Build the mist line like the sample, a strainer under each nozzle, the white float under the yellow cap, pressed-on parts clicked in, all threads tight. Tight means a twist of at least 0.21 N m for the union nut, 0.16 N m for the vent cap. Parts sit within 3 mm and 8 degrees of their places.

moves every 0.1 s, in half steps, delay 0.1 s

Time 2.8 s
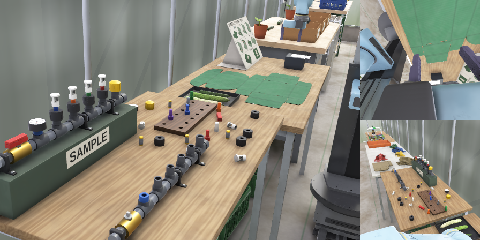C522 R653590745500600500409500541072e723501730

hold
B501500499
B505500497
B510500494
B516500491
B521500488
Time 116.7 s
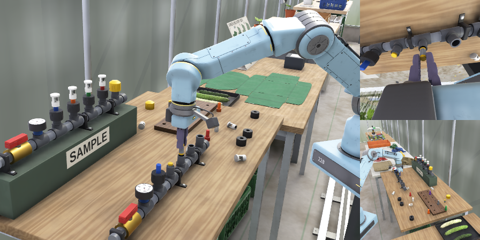C522 R507620495499600499541502591012e584542505

R500526500
hold
R500504500
hold
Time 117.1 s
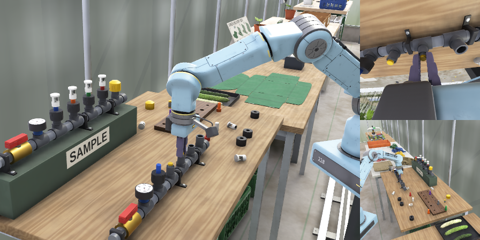C522 R507626495499600499541502591012e583545504

hold
R500500500500500500513
hold
hold
hold
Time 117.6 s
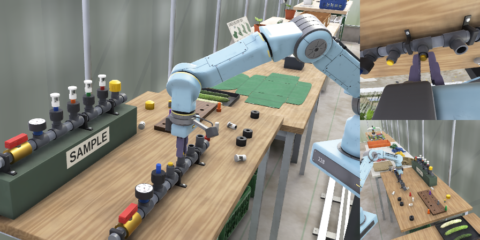C522 R507626495499600499541502591021e583545504

R500498500
R498488498
R498476500
R497470526
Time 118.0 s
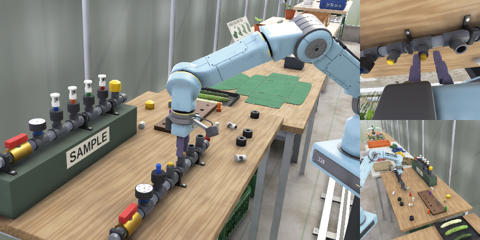C522 R507625495499600499541502591025e583544504

R496470558502500502500
R493482588502500506500
R492494606502500506500
R492502614504500506500
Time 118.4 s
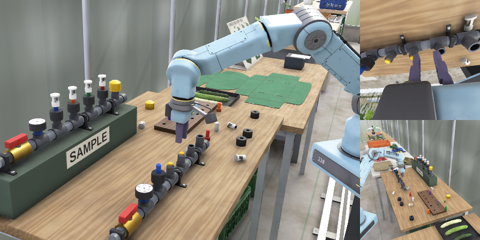C522 R506619510496600500541502591025e584538513

R493506618504500506500e494488544
R492506616502500506500
R492506614502500506500
R492506616504500506500
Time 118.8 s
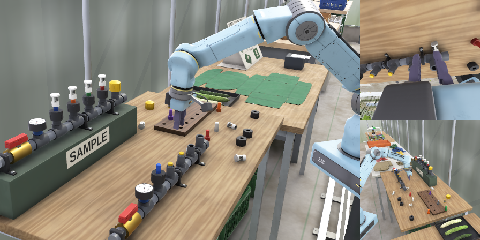C522 R504620532492600502541501591025e583536521

R492506614504500506500
R492508614504500506500
R492506614502500506500
R492506614502500506500
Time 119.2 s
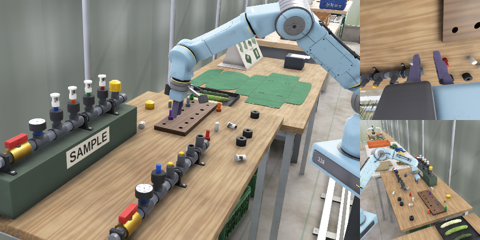C522 R503621558488599505541501591025e580536534

R492506616504500506500
R492506616504500506500
R492506616502502506500
R492506616502502506500
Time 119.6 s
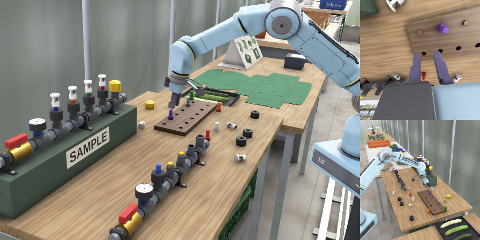C522 R502623583484598507541500591025e577538548

R492508614504500506500
R492506614504500506500
R492508614502500506500
R492512610502500506500
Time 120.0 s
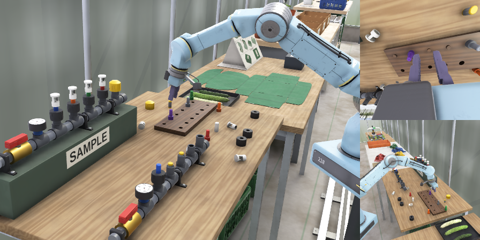C522 R500624612479597509541500591025e575547568

R494516604502500506500
R495522586502500506500
R496528564502500504500
R497526532
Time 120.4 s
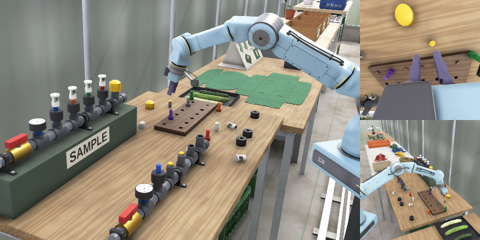C522 R499628632476597511541500591025e574555580

R498522512
R498512502
hold
hold
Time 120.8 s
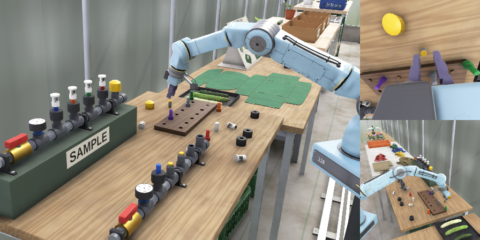C522 R499632636475596511541500591025e573559583

hold
hold
R500506498500500502500
R500512498
R500516498
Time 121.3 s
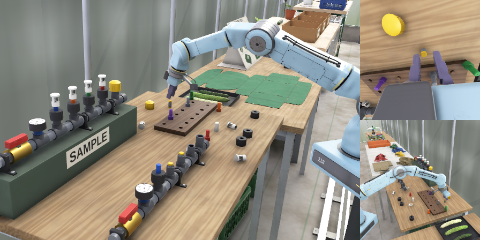C522 R498633636475596511541500591025e573559583

R500516500
R500514500
R502512502
R502508502
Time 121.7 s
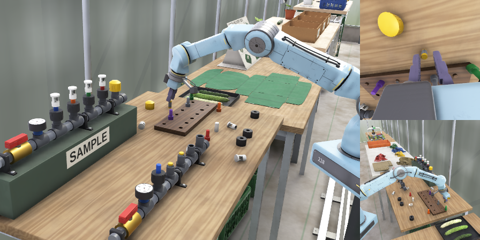C522 R498636636475596511541500591025e573560583

hold
R500500500502500500500
hold
hold
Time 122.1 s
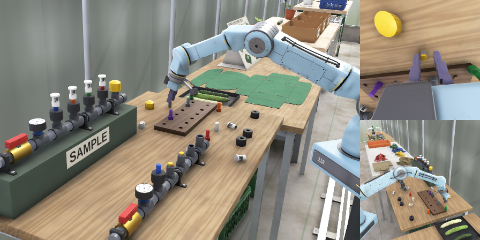C522 R499637636475596512541500591025e573561583

R500500500500500500485
hold
hold
hold
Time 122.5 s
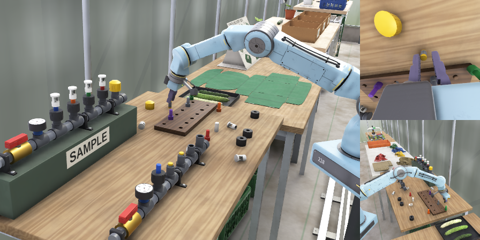C522 R499637636475596512541499591013e573561583

R500498500
R500488500
R500472498500500500497
R500446488
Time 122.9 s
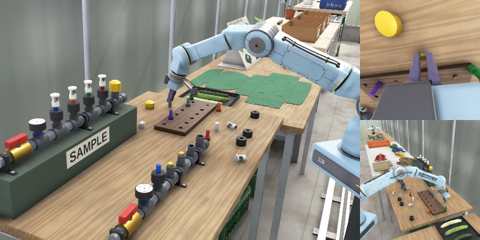C522 R499636636475596512541499591012e573560583

R503426474
R508426442e514434447
R513440413e515428427
R512456393
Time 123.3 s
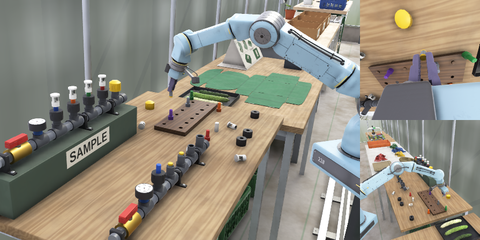C522 R500622630474596512541500591012e575550577

R516474387
R516488383
R514490383
R514490383
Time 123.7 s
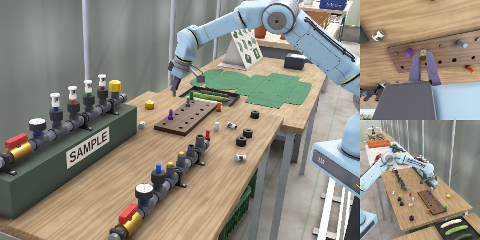C522 R502616605474596512541500591012e580536559

R515490381
R515492381
R516490383498502500500
R516492383
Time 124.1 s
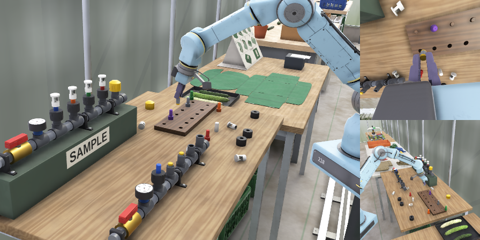C522 R506614579474596512541500591012e585528543

R516490383
R515492381
R514490383
R514490383
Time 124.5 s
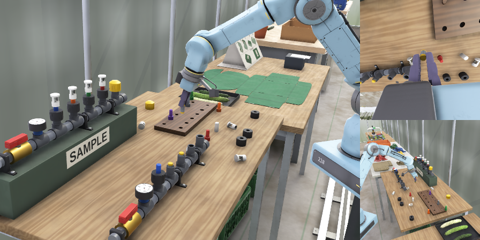C522 R509612553474596511542500591012e592524527

R516492385e525502431
R516496385
R514502391
R511512410
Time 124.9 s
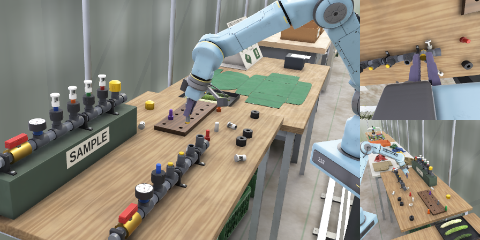C522 R512610524474596511542500591012e599525509

R507518432
R504522460
R503522484
hold
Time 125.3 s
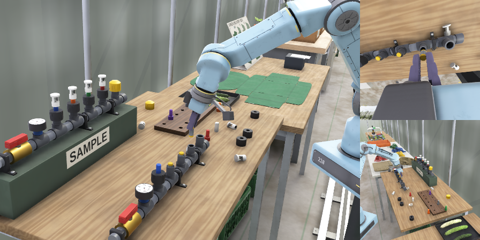C522 R514613512474596512542500591012e600527504

R500504500
hold
hold
hold
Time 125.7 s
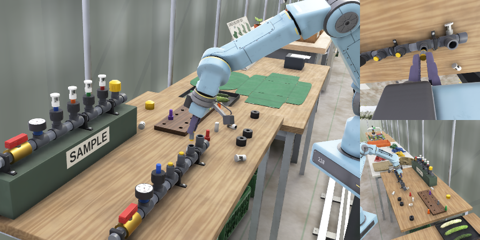C522 R514615511474596511542500591012e599528504

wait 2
R500512502498500498500
R500524502
R498534502498500500500
R500534500
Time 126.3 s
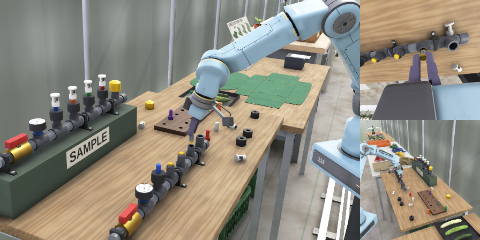C522 R514618512475596511542501591012e598528504

R500530500
R500524500
R502514500
hold
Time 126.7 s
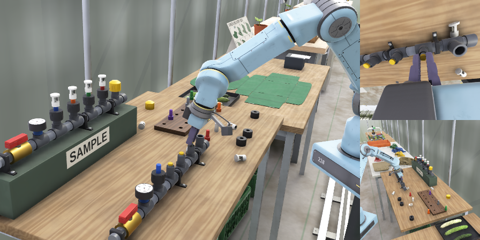C522 R514624512475596510542502591012e595531504

R500500500
hold
R500500500500500500515
hold
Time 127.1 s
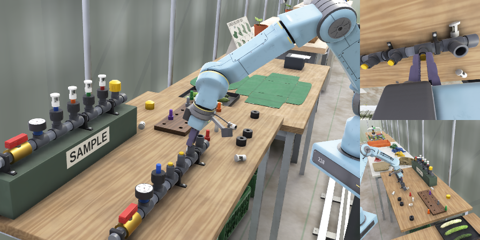C522 R514625512475596510542502591012e595531503

hold
hold
R500498500
R498490498
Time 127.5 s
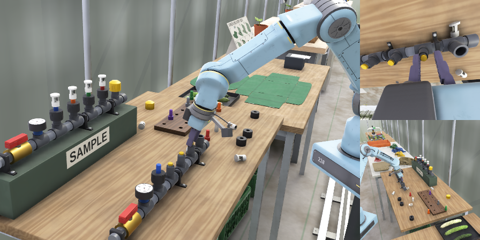C522 R514625512475596510542502591027e595531503

R500480500
R509476524500500496500
R520476553498500494500
R529486581496500492500
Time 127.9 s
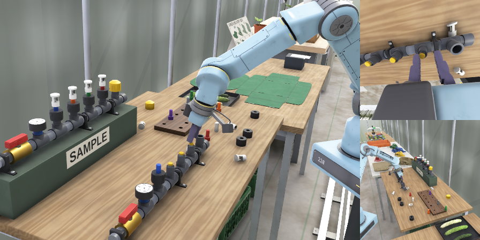C522 R515621513476597510542501591027e597529505

R538500595496500490500
R540508603496500488500
R542508604496500488500
R540508605496500488500
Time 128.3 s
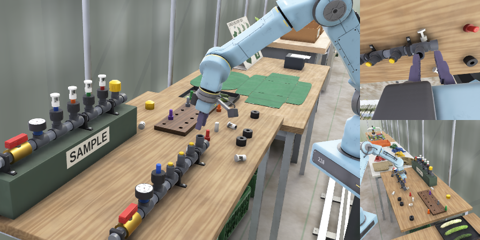C522 R524620536484598506542501591027e597521522

R540510603496498488500
R540510605496498488500
R542510602496500488500
R540516601498500488500
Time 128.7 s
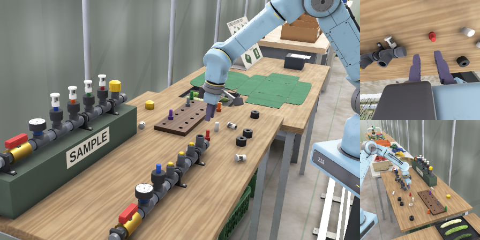C522 R531622556491600503541501591027e596520533

R536522591498500490500
R529530573498500492500
R520532551498500494500
R509528528
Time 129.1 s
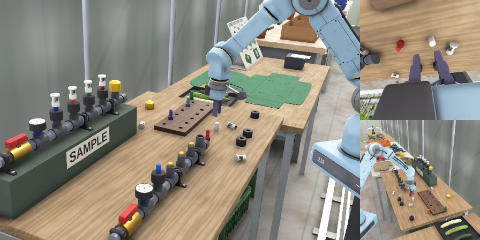C522 R540627576499600500541500591027e593521545

R502522510
R502512502
hold
hold
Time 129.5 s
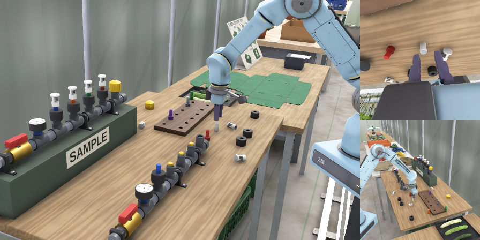C522 R541632579500600500541500591027e590523548

hold
hold
R498506498
R498514496
R500518496
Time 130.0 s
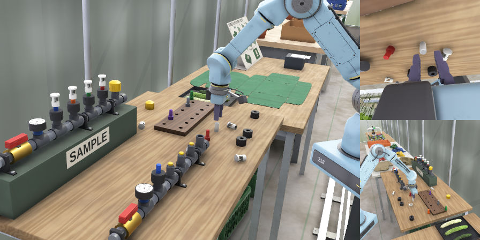C522 R541632579500600500541500591027e590524548

R502520498
R502518500
R500514502
R500506502
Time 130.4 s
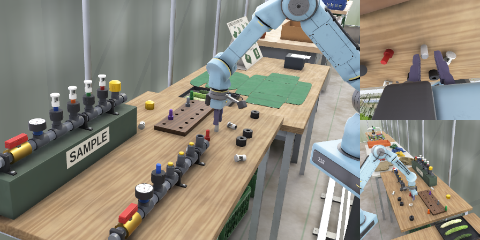C522 R541636579500600500541500591027e588526549

hold
hold
R500500500500500500485
hold
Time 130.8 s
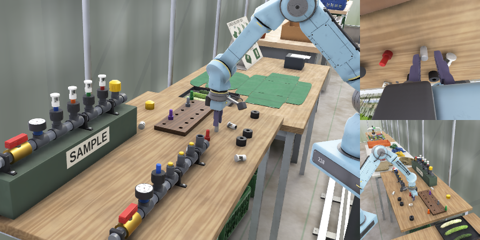C522 R541637579500600500541500591027e588526549

hold
hold
R500498500
R500488500
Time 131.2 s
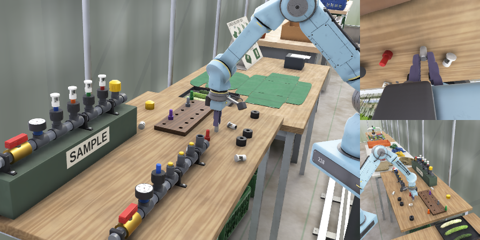C522 R541637579500600500541500591014e588526549

R500474498500500500497e509488486
R498450492e521478479
R491432480
R482424457
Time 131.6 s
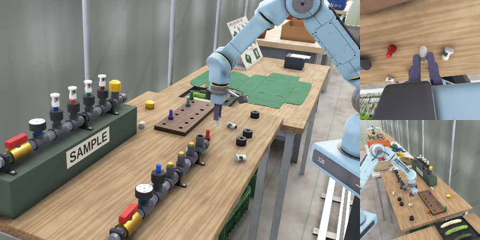C522 R540629578500600500541500591014e590523547

R473428429
R467446411
R462464401
R460476397
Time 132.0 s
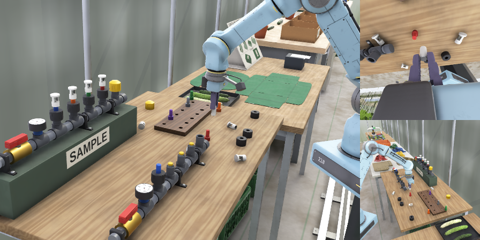C522 R534615562500600500541500591014e597518538

R460482395
R462486397
R462492403
R469500419
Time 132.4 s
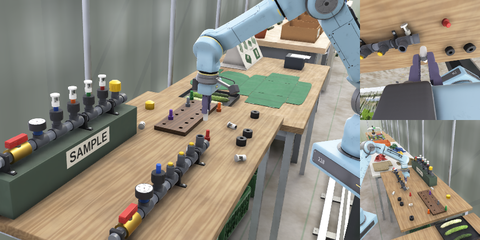C522 R524611536500600500541500591014e595522524

R476508437
R487514462
R493516484
R498510496
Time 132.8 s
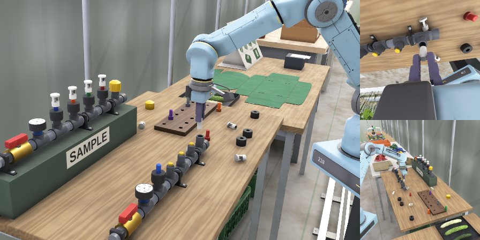C522 R521614527500600500541500591014e593525520

hold
hold
hold
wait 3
R504508500
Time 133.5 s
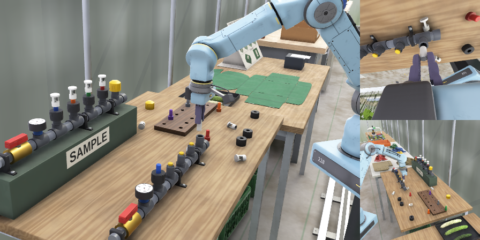C522 R521614527500600500541500591014e593525520

R508516498498500500500
R506520498
R502522500
R500528500
